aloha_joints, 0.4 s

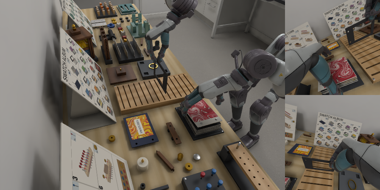R joints 110 38 -81 102 47 -77 94, 846 -68 169, 12 28 -95, 93 -37 1, 0, tips 22 50 153, 26 67 154, 9 56 78. L joints 74 47 -43 108 46 -69 39, 792 197 84, 6 -17 -98, -99 14 -8, 119, tips 21 23 146, 30 -138 148, 6 -139 149. Torso joints 411. Base. Camera 1244 590 650, -33 -66 -67, -89 45 -1
[1.300, 0.817, -0.746, 1.880, 0.810, -1.212, 0.685, 1.00, 0.021, 0.023, 0.146, 0.030, -0.138, 0.148, 0.006, -0.139, 0.149, 1.927, 0.671, -1.406, 1.783, 0.822, -1.338, 1.634, 0.00, 0.022, 0.050, 0.153, 0.026, 0.067, 0.154, 0.009, 0.056, 0.078, 0.411, 0.000, 0.000, 0.000]

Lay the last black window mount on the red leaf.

[1.241, 0.863, -0.693, 2.023, 0.605, -1.106, 0.773, 1.00, 0.021, 0.023, 0.146, 0.030, -0.138, 0.149, 0.006, -0.139, 0.149, 2.020, 0.603, -1.343, 1.671, 1.022, -1.443, 1.537, 0.00, 0.025, 0.066, 0.147, 0.028, 0.052, 0.148, 0.009, 0.056, 0.078, 0.410, 0.000, 0.000, 0.000]
